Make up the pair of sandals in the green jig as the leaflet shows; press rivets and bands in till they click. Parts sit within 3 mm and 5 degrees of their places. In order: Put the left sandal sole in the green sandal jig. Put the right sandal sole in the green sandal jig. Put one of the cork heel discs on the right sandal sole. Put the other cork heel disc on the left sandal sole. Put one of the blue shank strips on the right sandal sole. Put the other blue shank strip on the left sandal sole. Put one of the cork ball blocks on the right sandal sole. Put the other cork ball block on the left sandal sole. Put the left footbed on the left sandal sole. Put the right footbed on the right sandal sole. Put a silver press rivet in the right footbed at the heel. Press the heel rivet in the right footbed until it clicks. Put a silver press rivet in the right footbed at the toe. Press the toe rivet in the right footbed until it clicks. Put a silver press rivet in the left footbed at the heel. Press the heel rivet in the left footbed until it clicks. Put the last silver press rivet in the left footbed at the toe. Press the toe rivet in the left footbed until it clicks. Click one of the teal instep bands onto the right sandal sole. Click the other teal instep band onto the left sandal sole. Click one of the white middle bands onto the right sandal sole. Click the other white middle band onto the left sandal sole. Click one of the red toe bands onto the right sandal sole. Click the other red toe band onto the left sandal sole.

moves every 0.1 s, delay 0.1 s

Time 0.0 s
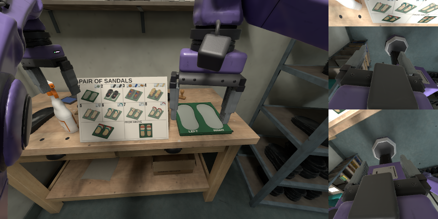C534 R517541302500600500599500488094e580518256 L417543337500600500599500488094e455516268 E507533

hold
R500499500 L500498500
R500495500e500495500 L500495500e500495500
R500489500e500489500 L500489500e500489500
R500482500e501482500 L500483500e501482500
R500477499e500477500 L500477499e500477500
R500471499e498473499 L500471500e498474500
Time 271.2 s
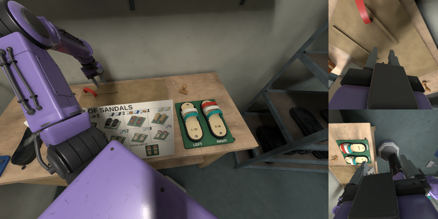C556 R604553273500600500531500405094e609527194 L398633386501600500571500571034e418532320 E534555

L438501509500477500500
L446504508501480500500
L456508507501484501500
L472513504500489501500
L485515502
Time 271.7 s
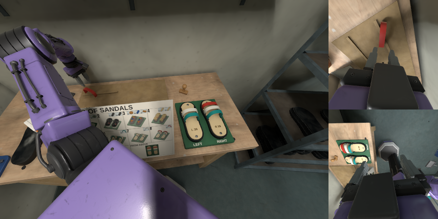C556 R604553273500600500531500405094e610527194 L372635390501600500544500590034e410547323 E534555

L495512501
hold
hold
hold
hold
hold
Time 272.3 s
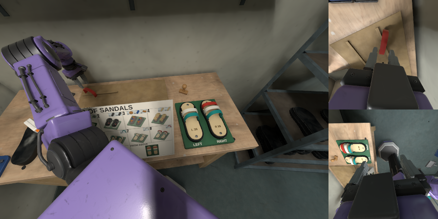C556 R604553273500600500531500405094e610527194 L370638390500600500541500591034e409550324 E534555

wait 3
L501509500
L501518500501500500500
L500526499
L500527500
L500524500
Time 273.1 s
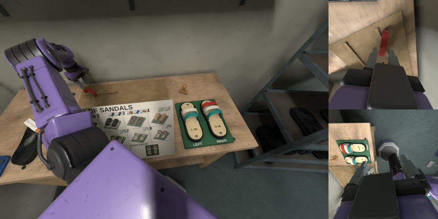C556 R604553273500600500531500405094e609527194 L370643390500600500541500591034e409552325 E534555

L500519500
L500512499
hold
hold
L500500500500501500466
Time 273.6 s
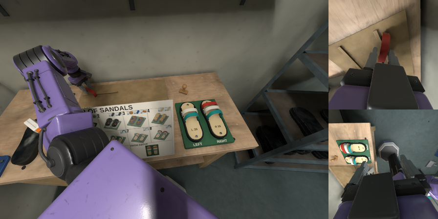C556 R604553273500600500531500405094e610527194 L370650390500600501541499591034e408556326 E534555

hold
hold
hold
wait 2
L501490500
L504480500500499500500
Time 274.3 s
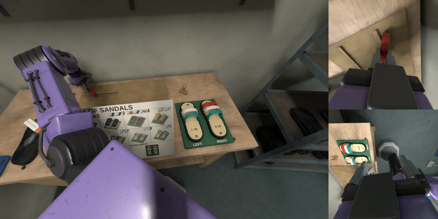C556 R604553273500600500531500405094e610527194 L370650390500600500542500591019e408556326 E534555

L519471497500498500500
L535470492500496500500e516456493
L552477488500495500500e524451492
L561486485499494500500e529455493
L567494484499493500500
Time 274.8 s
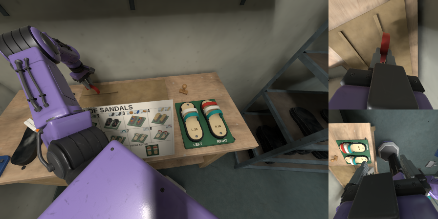C556 R604553273500600500531500405094e609527194 L384640388500600501537499593019e415540324 E534555

L568497484499493500500
L569498484500493499500
L569498484500493499500
L570498484500493499500
L569498484499493500500
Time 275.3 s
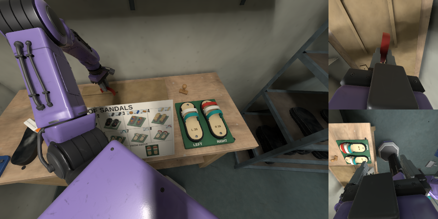C556 R604553273500600500531500405094e610527194 L413639382500600501527499596019e432527322 E534555

L570498485499493500500
L569498485500493499500e539485493
L569498485500494499500e538487492
L569497485500494499500e538489491
L569497485500494500500e540491490
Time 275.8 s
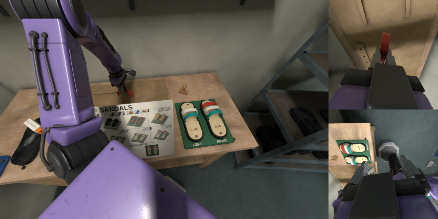C556 R604553273500600500531500405094e610527194 L441638376500600501518499598019e449520320 E534555

L569497484500493500500e541493489
L569498484500493500500e541495488
L569498485500493499500e542497487
L568498484499493499500e541500486
L568497485499493499500
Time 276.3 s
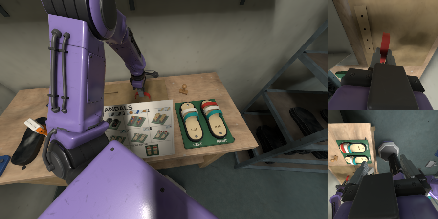C556 R604553273500600500531500405094e609527194 L470637370499600501508499600019e467518315 E534555

L568498485500493499500
L569498485500493499500
L569498485500493500500
L569497485500493500500
L569497485500494500500
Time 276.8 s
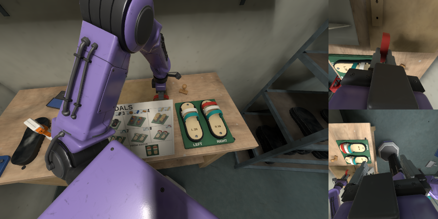C556 R604553273500600500531500405094e609527194 L499636364499600501497499600019e484521307 E534555

L569498485500494499500e527510487
L567498484500494499500e518510494
L564499485500493499500e515511498
L556501488500494499500e516513498
L546506490500495499500e518515498
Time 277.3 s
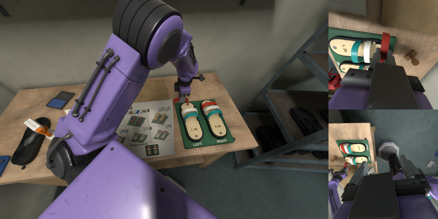C556 R604553273500600500531500405094e609527194 L526635358499600501488499599019e493525304 E534555

L530511494e513514502
L516514496e507511506
L504511499e502507506
L500506500500500500500e500503504
hold
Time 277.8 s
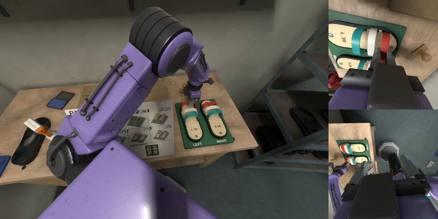C556 R604553273500600500531500405094e609527194 L534640356500600500485500599019e497530305 E534555

hold
hold
L500500500
hold
hold
hold
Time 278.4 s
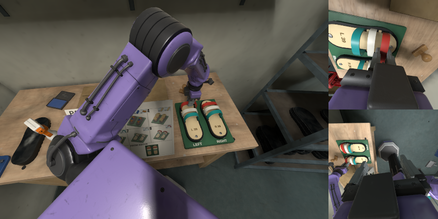C556 R604553273500600500531500405094e610527194 L534640357500600500486500599019e497530305 E534555

L500505500
L500509501
L500511501
L500510501500500499500
L500509501
L500509500
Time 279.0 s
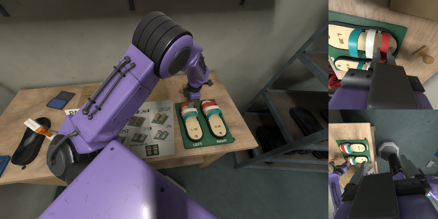C556 R604553273500600500531500405094e609527194 L534643357500600500486500599019e497532307 E534555

L500508500
L500508500
hold
hold
hold
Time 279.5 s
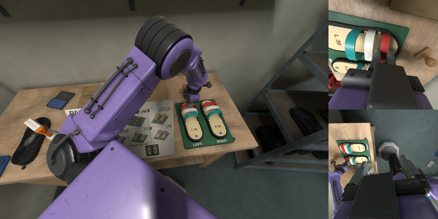C556 R604553273500600500531500405094e609527194 L534646357500600500485500599019e498533308 E534555

hold
L500507500
L500513500
L500517500
L500518501
L500518501
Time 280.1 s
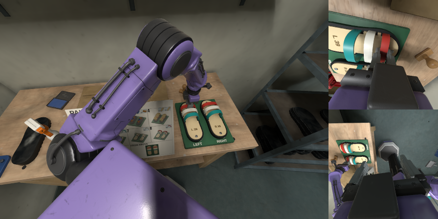C555 R604553273500600500531500405094e610527195 L535648358500600500486500599019e499535309 E534555

hold
L500512500
L500505500
L500500500
L500497500
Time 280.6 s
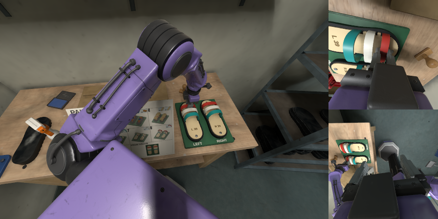C555 R604554273500600500531500405094e610527195 L534648357501600501486499599019e499534308 E534555

L500496500
hold
hold
hold
hold
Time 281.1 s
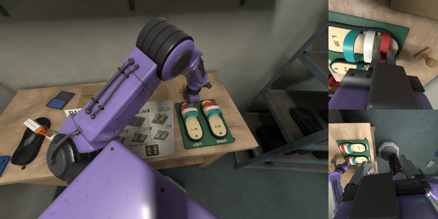C556 R604553273500600500531500405094e609527194 L534647357500600501486499599019e498534307 E534555

hold
L500501500
L500503500499499500510
L499504500499500500508
hold
hold
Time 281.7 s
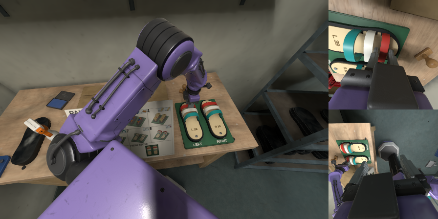C556 R604553273500600500531500405094e610527194 L534648357500600500485500599027e499535308 E534555

L500498500
L500490499
L500478499
L498461499
L494448499
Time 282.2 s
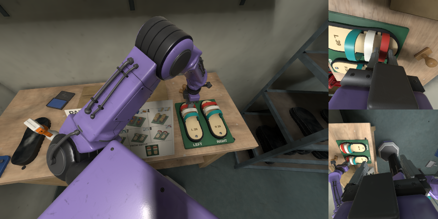C556 R604553273500600500531500405094e609527194 L534644357500600500486500599027e497531306 E534555

L486440498
L478439497500500500540
L473446496500500500540
L473455496499500500540
L478467496499500501527
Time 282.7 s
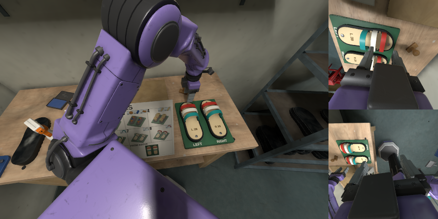C556 R604553273500600500531500405094e610527194 L527621356501600501485499599067e487517297 E534555

L484478497
L491488499
hold
hold
L499500500
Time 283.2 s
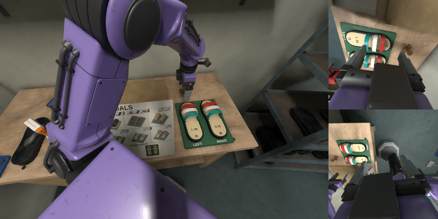C556 R604553273500600500531500405094e609527194 L522613355500600500485500599094e484513295 E534555

hold
hold
hold
hold
hold
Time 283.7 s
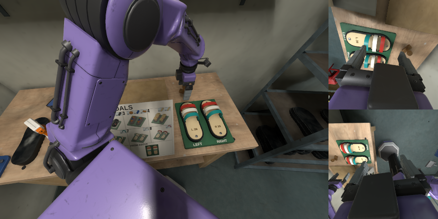C556 R604553273500600500531500405094e610527194 L522613355500600500485500599094e484513295 E534555

hold
hold
hold
hold
hold
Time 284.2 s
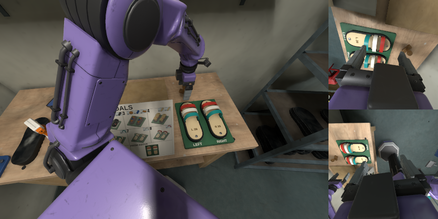C556 R604553273500600500531500405094e609527194 L522613355500600500485500599094e484513295 E534555

done
